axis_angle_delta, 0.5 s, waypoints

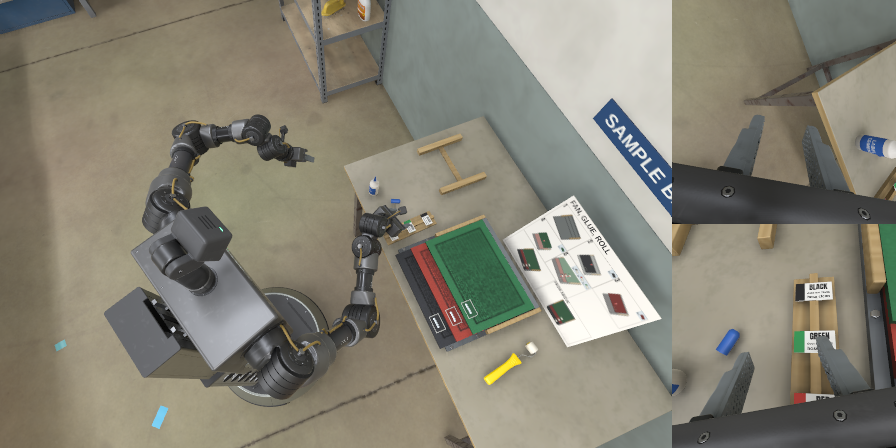R 682 -80 830, 69 -4 -73, -8 -100 -1, 64. L 569 329 875, 56 -10 -82, 45 -80 41, 40. Base. Camera 156 -376 2161, 23 30 -92, 75 -66 -3

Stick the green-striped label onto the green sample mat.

right position: 0.3 -3.0 -1.2; rotation: 0.06 0.58 -0.81 15.3
left position: 0.0 0.0 0.0; rotation: -0.97 -0.05 0.25 0.4
base: 0.0 0.0 0.0
